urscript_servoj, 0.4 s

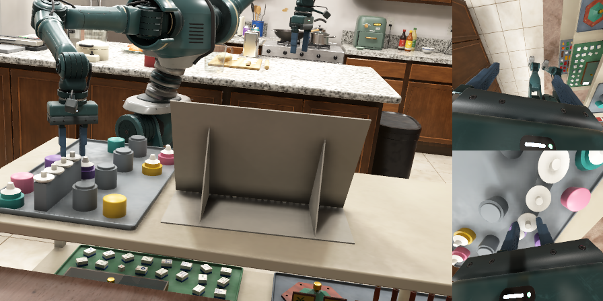R joints 86 116 -104 87 -87 73 6, 169 -675 91, -1 0 -100, -58 -82 0, 34. L joints -22 127 34 117 123 -80 42, 372 282 310, 0 0 -100, 0 -100 0, 110. Torso joints 449. Base. Camera 1040 -1583 494, -43 85 -29, 88 47 8
servoj([1.4950, 2.0262, -1.8096, 1.5223, -1.5249, 1.2722, 0.1007]) # right
rq_move(176) # right
servoj([-0.3902, 2.2181, 0.5881, 2.0431, 2.1497, -1.3976, 0.7359]) # left
rq_move(0) # left
set_torso([0.449])
set_base([0.000, 0.000, 0.0000])

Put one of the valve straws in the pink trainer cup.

servoj([1.4945, 2.0250, -1.8109, 1.5205, -1.5239, 1.2715, 0.1003]) # right
rq_move(255) # right
